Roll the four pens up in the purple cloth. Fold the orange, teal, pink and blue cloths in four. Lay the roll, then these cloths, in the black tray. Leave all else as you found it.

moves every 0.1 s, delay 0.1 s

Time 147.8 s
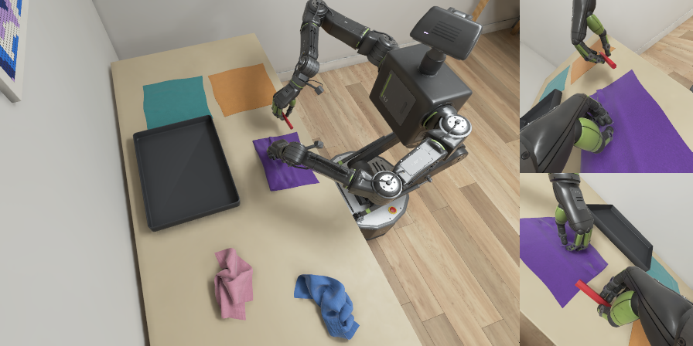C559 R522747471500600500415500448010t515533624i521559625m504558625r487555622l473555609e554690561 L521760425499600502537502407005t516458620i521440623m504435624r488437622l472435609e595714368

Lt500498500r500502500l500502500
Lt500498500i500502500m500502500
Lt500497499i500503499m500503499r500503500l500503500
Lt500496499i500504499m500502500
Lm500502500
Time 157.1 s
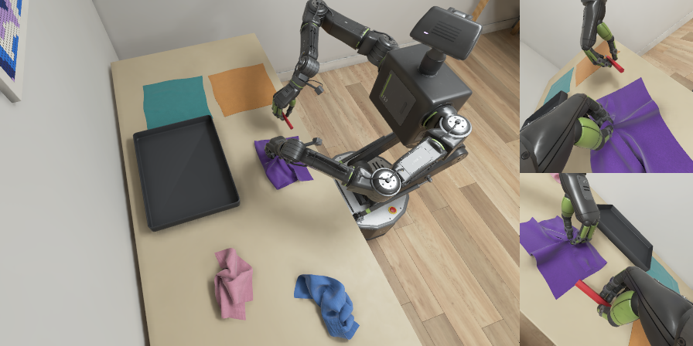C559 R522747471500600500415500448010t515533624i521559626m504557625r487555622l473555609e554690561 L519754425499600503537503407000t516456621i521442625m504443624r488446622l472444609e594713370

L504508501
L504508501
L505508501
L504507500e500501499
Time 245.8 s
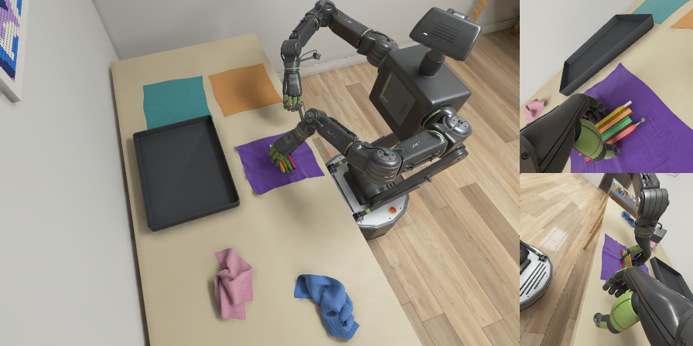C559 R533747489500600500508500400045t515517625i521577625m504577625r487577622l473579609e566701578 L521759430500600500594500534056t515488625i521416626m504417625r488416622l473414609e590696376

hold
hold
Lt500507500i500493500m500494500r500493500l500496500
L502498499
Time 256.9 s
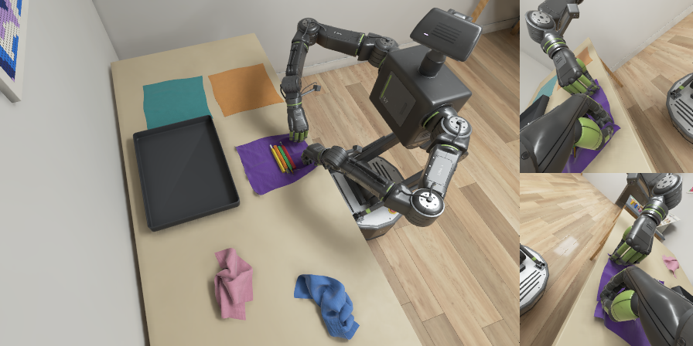C559 R539760454500600499529498404000t515548620i520557624m504558624r487556621l473558609e547705550 L554761422499600502537502407000t516457622i521443625m505443625r488447622l472445609e617707348

R500501504t501501500i500497499m500499500r500501500l500501500 L501500500
R500501505500500500500t500489503i500504501m500505501r500507500l499507500 L501499500
R500501505t500480504i501509501m500509501r500509500l500507500
R500501505i501508502m500508502r500508500l500507500 L501498501
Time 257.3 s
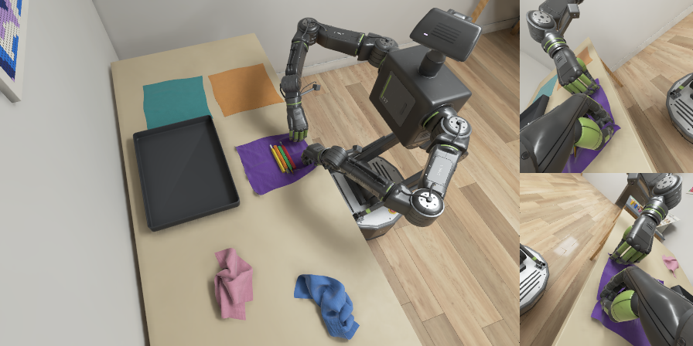C559 R538760455501600498529498404000t515544621i520558624m504559624r487559621l472561610e547705551 L554761422499600502537502407000t517457622i521442625m505444624r488447622l472445609e617707348

R500501505500500500500t500483502i501514501m500512501r500510500l501509500e501499502 L501497501i499511496
R500502505t500487502i500510501m500507501r500506500l500507500e502499505
R499502505t500482501i500515500m500512500r500509500l500510500e502500505 L501498500
R499502506i500505500m500504500r500504500l499505500e501501502 L501498500
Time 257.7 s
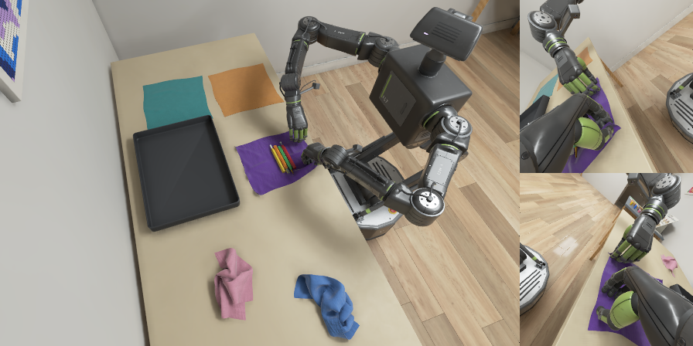C559 R538760456500600498529498404028t515528624i521572625m504571625r487570622l473571610e548704552 L554760422499600501537502407000t517457622i521442625m505444624r488447622l472445609e617706348

R499502506t500480500i500505500m500506500r500508500l500508500
R499503505t499481500m500504500r500506500l500506500 L501498500
R500502505t499482500i500502500l500506500 L501498500
R500502505t499485500r500503500
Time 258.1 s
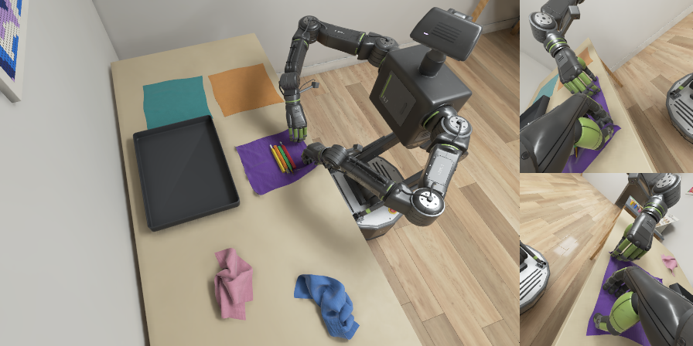C559 R537760458500600498529498404048t515515624i521578625m504578625r487578622l473580610e548704553 L554760422499600501537502407000t516456622i521442626m505444624r488447622l472445609e617706348

hold
Rt500492500i500499500r500497500l500497500 Lr500501500l500501500
Rt500504501i500496500m500498500r500494500l500493500
Rt501513499i500493499m500496499
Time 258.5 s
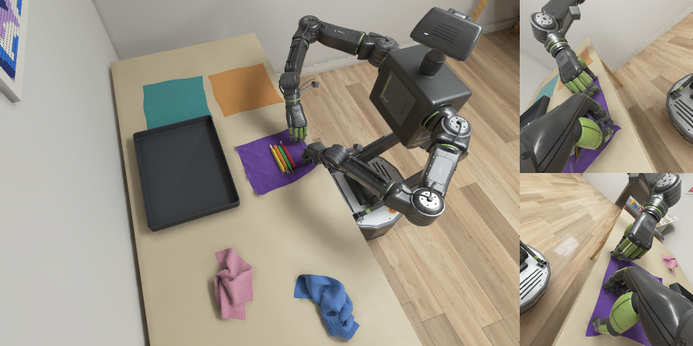C559 R537760458500600498529498404053t515511624i521578625m504579625r487578622l473580610e549704554 L554759422499600502537502407000t516456622i521442626m505443624r488448622l472446609e617706348

Rt501519498i499491499m500494499r500496500
R501503501499500499500t501513498m500495499r500496500l500496500
Rt500505500i500496500m500496500r500495500l500495500 Lm500504499
Rt500499501m500496500r500494500l500494500
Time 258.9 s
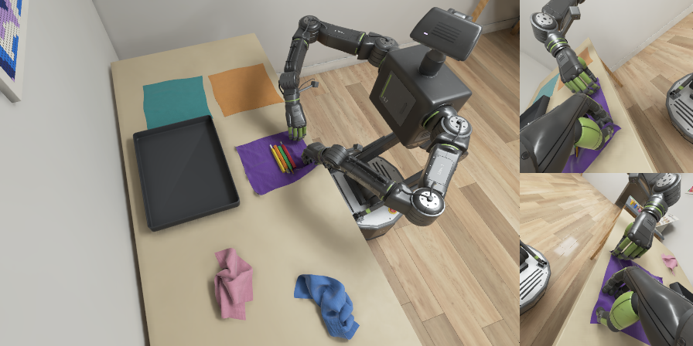C559 R537760459501600498529498404029t516528622i520570625m504573624r487572622l472574610e549705554 L554759422499600501537502407000t516456622i521442626m505444624r488448622l472446609e617706348

Rt499497501r500495500l500495500
Rt499496501r500496500
Rr500497500l500497500 Lt501487495
Rt499495501
R501501501i500501501m500500501r501500500l500500499
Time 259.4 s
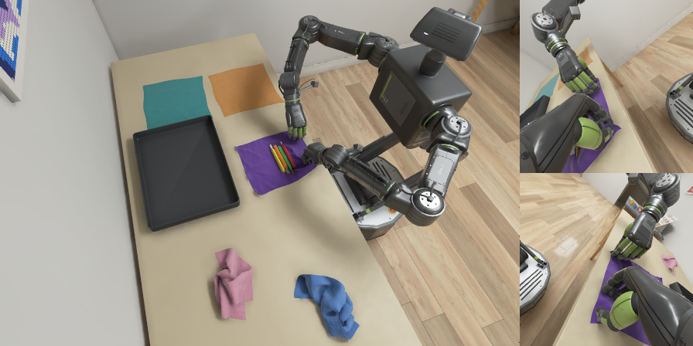C559 R537760459501600498529497404027t516527623i521568625m504570624r487565622l472567610e549705554 L554759422499600501537502407000t516456622i521442626m504445625r488448622l472446609e617706348

R501500501t499492502i500505501m500504501r500507500l500507500 Li500512496m500504498
R500498501t500487502i500510501m500509501r500514500l500514500 Lr500501500
R501497500t500487501i500511500m500510500r500514500l500514500 Ll500501500
R501496500t500489500r500510500l500509499
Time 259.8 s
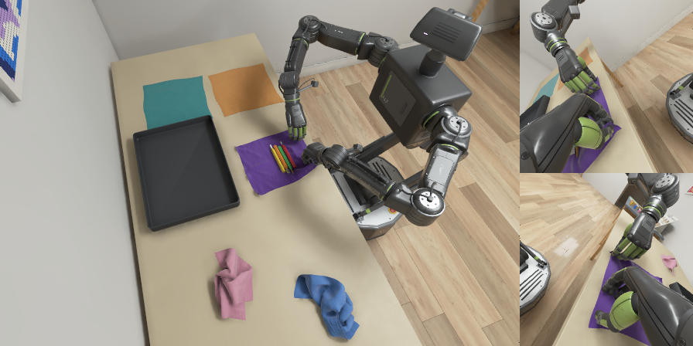C559 R537760459501600498529498404041t515519625i521575626m504576626r487574622l472577610e549705554 L554759422499600501537502407000t517456622i521442626m504445625r488449622l472446609e617706348

R501496499t500492500r500505500l500505500
Rt500498500
R501499499i500501500m500501500l500501500
R502500499t500502500
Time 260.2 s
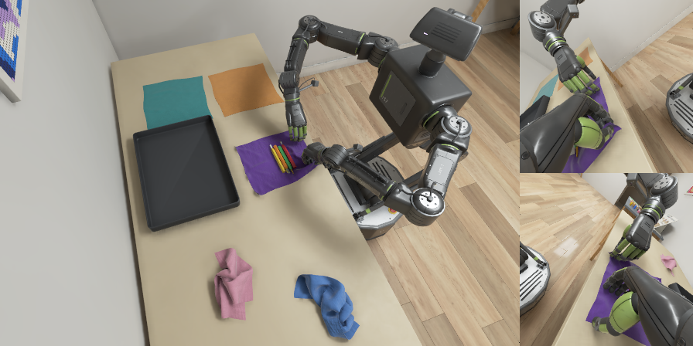C559 R537759458501600498529497404055t515511624i521581625m504581625r487582622l472584610e549704554 L554759422499600501537502407000t517456622i522442626m504445624r488449622l472447609e617706348

hold
R501502500
R501503500
R501504500
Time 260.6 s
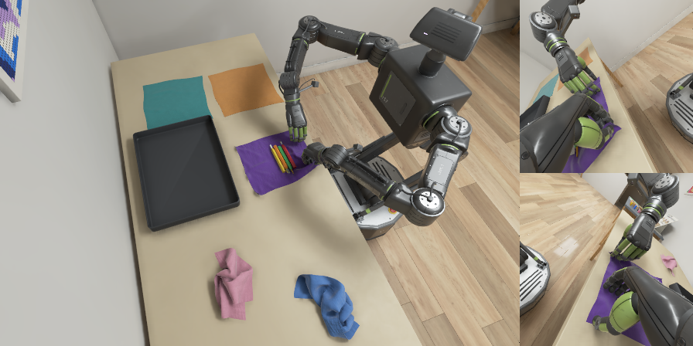C559 R537760458501600498529497404054t515512624i521581626m504581625r487582622l472584609e549705554 L554759422499600501537502407000t517456622i522442626m504445624r488449622l472447609e617706348

R501504500
hold
hold
R500504501499500500500
hold
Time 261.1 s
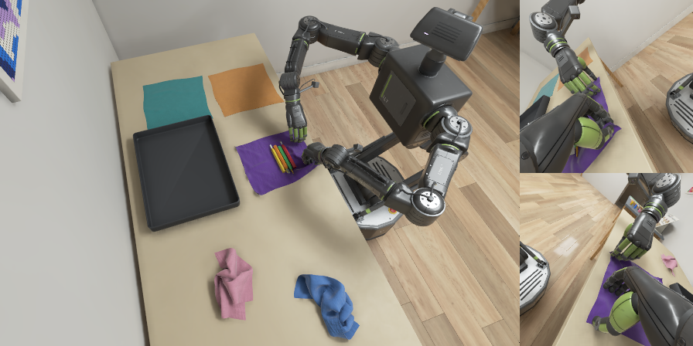C559 R537760458501600498529498404055t516511624i521581626m504581625r487582622l472584609e549705553 L554759422499600501537502407000t517456622i522442626m504445624r488449622l472447609e617706348

R501504501
Rt499502500
hold
Rt499505500i500498500m500499500r500494500l500494500
R501504500t500512499i500494499m500497499 L500499501
R501504499t500519498i500490499m500495499
R502504499t501522497i500490499m500494499r500497500l500497500 L500499501
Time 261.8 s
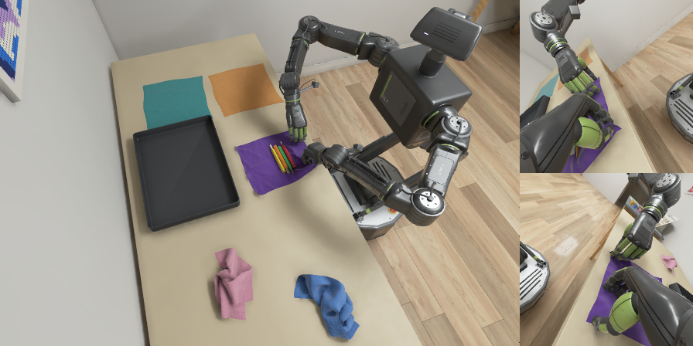C559 R537760458500600498529498404047t515516624i521577625m504580625r487577622l473578609e548705553 L554759422499600501537502407000t517456622i522442626m504445624r488449622l472447609e617706348

R502504499t501518497i500491499m500493500r500496500l500496500
R502503499t501508499m500494500r500494500l500494500 L500499501
Rt500501500i500496500m500494500r500493500l500493500
R502502500t499496502r500493500l500494500 L501499502
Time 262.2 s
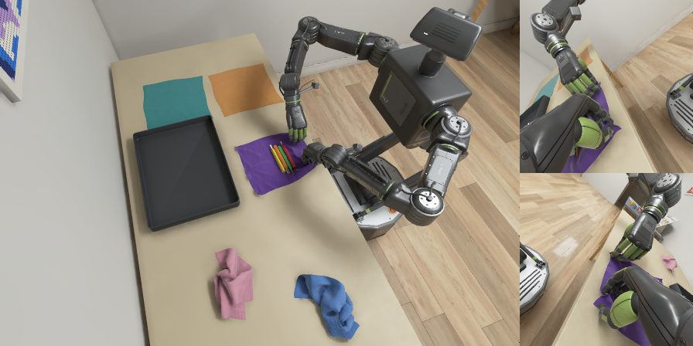C559 R537760457501600497529497404019t516535621i521568624m504572624r487571622l473573609e548705553 L554759422499600501537502407000t517456622i522442626m504445624r488449622l472447609e617706349

Rt499495502r500496500 L501499502
R501503500t499493502i500502501m500501501r500501500l500501500
R501503499t499491502i500503501m500501501r500503500l500503500 L500499501
Rt499490502i500503501r500504500
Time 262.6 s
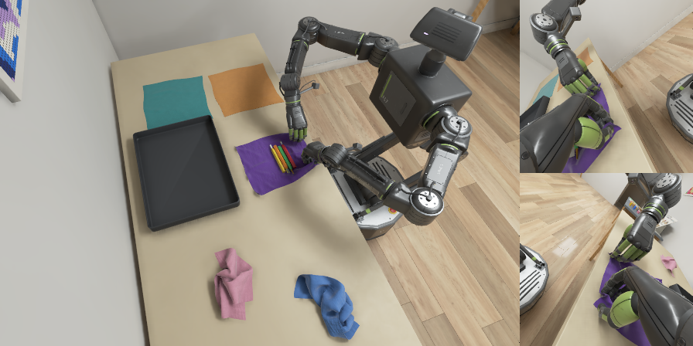C559 R538760456501600497529497404019t516534622i521566624m504569624r487567622l473569609e548705553 L554759423499600501537502407000t517456622i522442626m504445624r488449622l472447609e616706349

R501504500t499495502i500501501r500497500l500496500 L500500501
R501504500t500501501i500498500m500499500 L500500501
Rt500508499i500495499m500498500 L500499502
R501504500t501515496i500491498m500495499r500497500
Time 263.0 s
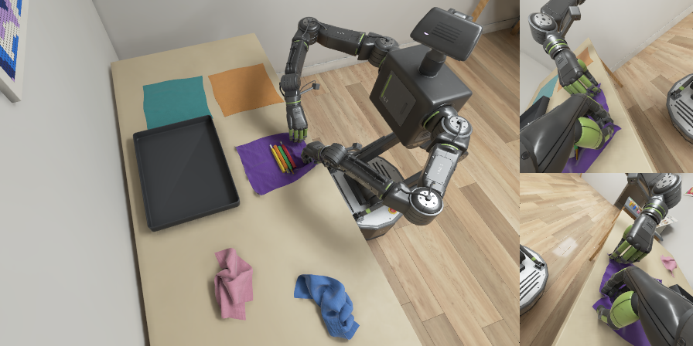C559 R538760456501600497529497404023t516531623i521568625m504570625r487567622l473568609e548705552 L554759423499600501537502407000t517456622i522442626m504445624r488449622l472447609e616706349

Rt501514496i500492498m500495499l500498500
R502503500t501507498r500497500l500498500
Rt500499501i500499500r500497500l500497500
Rt499495502i500501501m500500501r500497500l500497500
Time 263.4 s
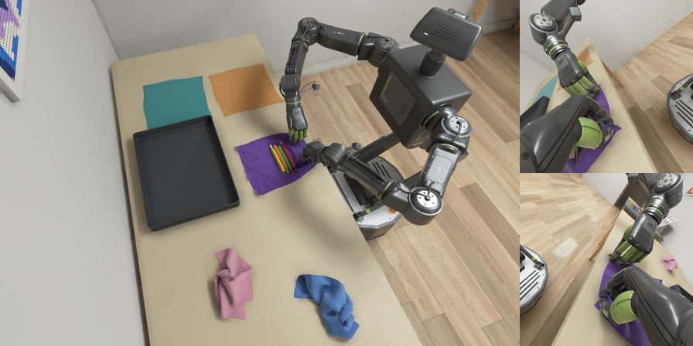C559 R538761455501600497529497404002t517544620i521559623m504564623r487563622l473565609e548705552 L554759423499600501537502407000t517456622i522442626m504445624r488449622l472447609e616706349

Rt499493502i500502501
Rt499494502i500503501r500498500l500498500
Rt499494502i500503501m500501501
Ri500503501 L500500501
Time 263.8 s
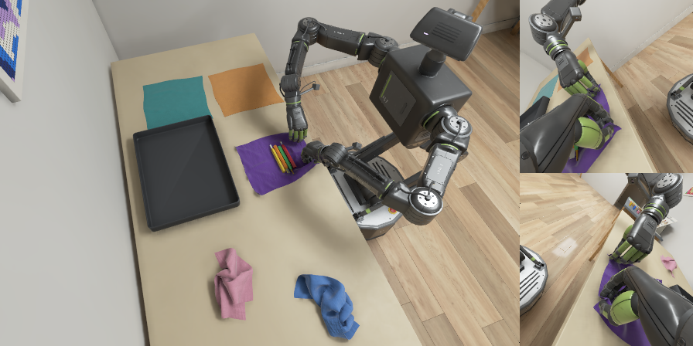C559 R538760455501600497529496404007t516539622i521560624m504564624r487560622l473562609e548705552 L554759423499600501537502407000t517456622i522442626m504445624r488449622l472447609e616706349

Rt500494502i500503501
hold
Rt500494502m500501501
hold
Rt500496502
R501504501t500500501i500498500m500499500
R501504500t500503500i500497500
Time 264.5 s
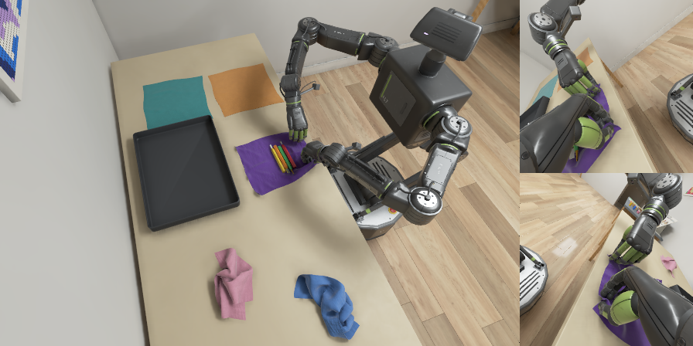C559 R538760455501600497529497404010t516538623i521562625m504564625r487560622l473562609e548705552 L554759424499600501537502407000t517456622i522442626m504445624r488449622l472447609e616706349

R502504499t501509497i500493498m500497499r500499500l500499500
R502504498t501513495i500492498m500495499r500498500l500498500
Ri500493498m500496499
R501503500
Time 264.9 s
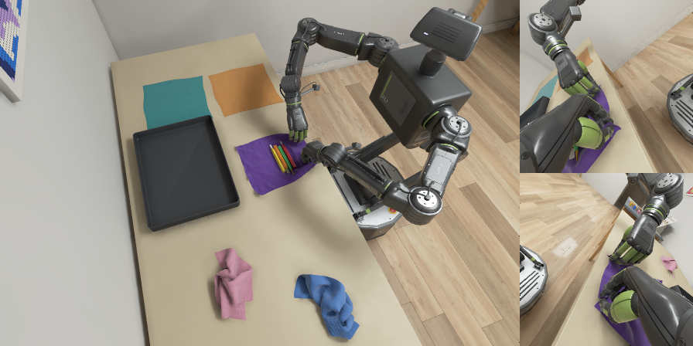C559 R538761454501600497529497404000t516543621i521557624m504560624r487558622l473560609e548705551 L553760424499600501537502407000t517456622i522442626m504445624r488449622l472447609e615706349

Rt501510496i499494498r500499500l500499500
Rm500499500r500499500
Rl500499500
Rm500498500r500499500
Ri500493498l500499500
hold
Rt501511496r500499500
hold
Rl500499500
hold
Ri499492498
R502502500
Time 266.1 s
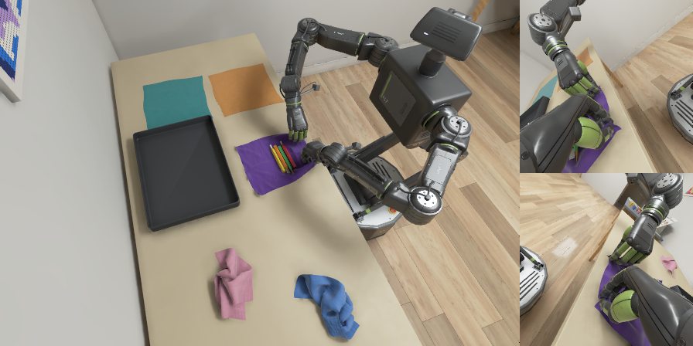C559 R538760454501600497529496404000t516544622i521557624m504557624r487556622l473557609e547705551 L554759424499600501537502407000t517456622i522442626m504445624r488449622l472447609e615706349

R502501500m500498500 L501498500
R501498500t501512495m500498499r500499500 L501496500
R501495500i500492497l500499500 L500494499
R501492499i500491497m500498499 L500493499
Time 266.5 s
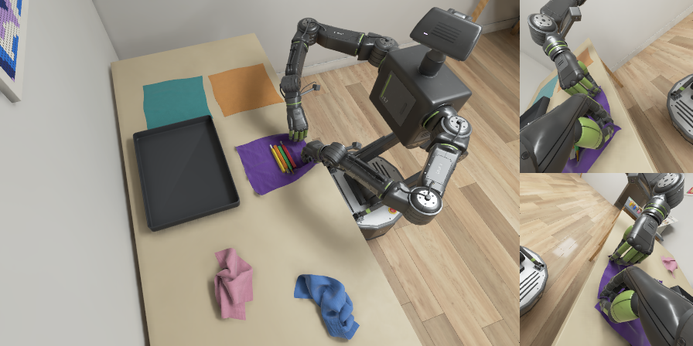C559 R538760454501600497529497404000t515544622i520557625m504557624r487555622l473557609e547705551 L554759424499600501537501407000t517456622i522442626m504445624r488449622l472447609e616706349

R502490499r500499500e500492499 L500492499
R501489500 L500491499
R499488499 L499490498
R497488499t502512495 L497489497
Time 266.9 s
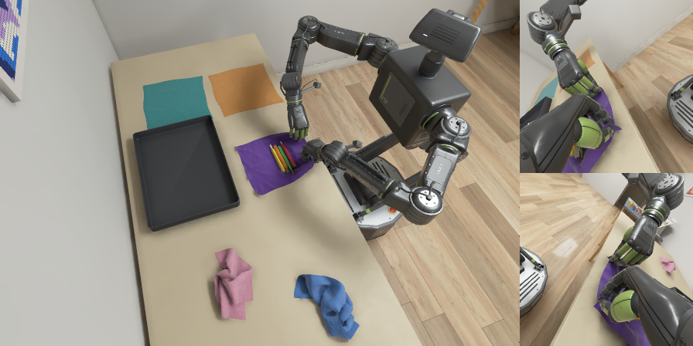C559 R538756454501600497529497404000t516544622i521557625m504557624r488554622l473556609e547703551 L553756423499600501537501407000t517456622i522442626m504445624r488449622l472447609e616705349

R497488498 L496490497
R497489498 L497491498
R498491499 L498492499
R499495500 L499495499
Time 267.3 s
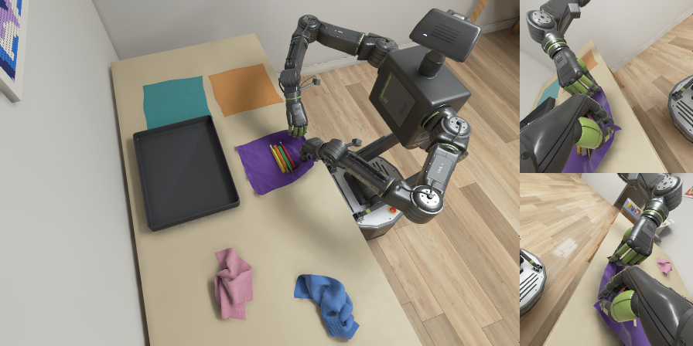C559 R537751453501600497529497404000t516544622i521557625m504557624r488554622l473556609e547701550 L551751422499600501537501407000t517456622i522442626m504445624r488449622l472447609e615703349

R500497500 L500497499
hold
hold
hold
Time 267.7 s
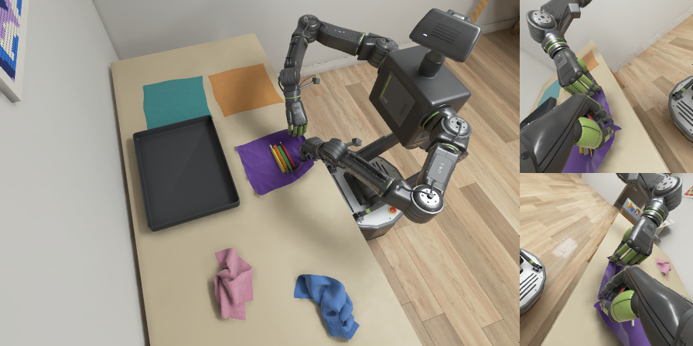C559 R536751453501600497529497404000t516544622i521557625m504557624r488554622l473556609e547701550 L551751421499600501537501407000t517456622i522442626m504445624r488449622l472447609e615703349

hold
hold
hold
hold
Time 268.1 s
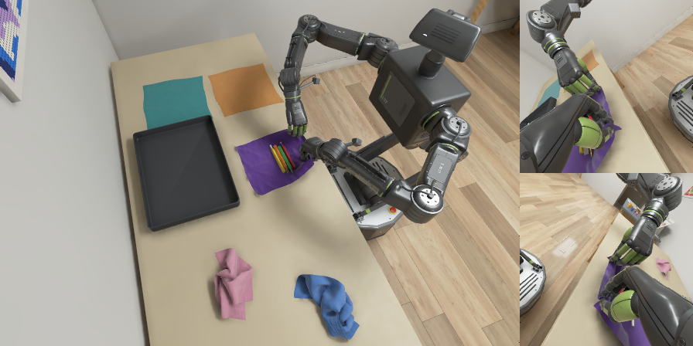C559 R536751453501600497529497404000t516544622i521557625m504557624r488554622l473556609e547701550 L551751421499600501537501407000t517456622i522442626m504445624r488449622l472447609e615703349

hold
hold
hold
hold
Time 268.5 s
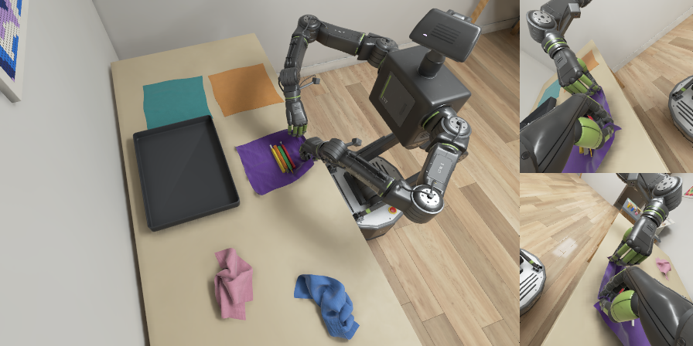C559 R536751453501600497529497404000t516544622i521557625m504557624r488554622l473556609e547701550 L551751421499600501537501407000t517456622i522442626m504445624r488449622l472447609e615703349

hold
hold
hold
hold
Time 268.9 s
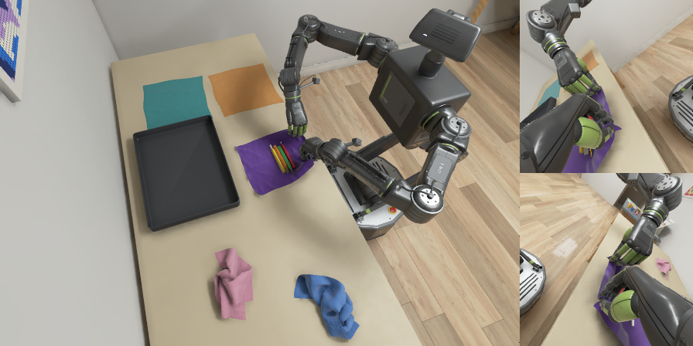C559 R536751453501600497529497404000t516544622i521557625m504557624r488554622l473556609e547701550 L551751421499600501537501407000t517456622i522442626m504445624r488449622l472447609e615703349

hold
hold
hold
hold
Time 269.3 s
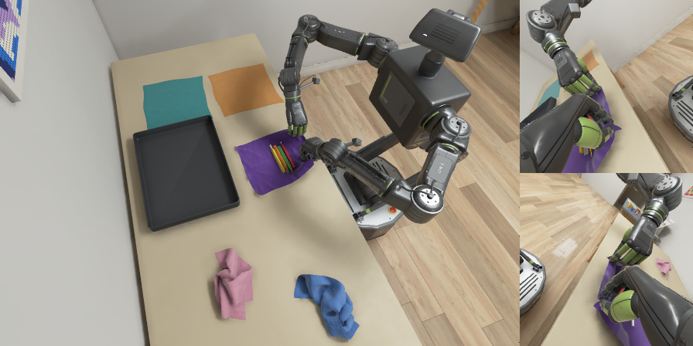C559 R536751453501600497529497404000t516544622i521557625m504557624r488554622l473556609e547701550 L551751421499600501537501407000t517456622i522442626m504445624r488449622l472447609e615703349

hold
hold
R500498500501499499500 L499498500501500498500
R499497499501499497500 L498497500501501497500
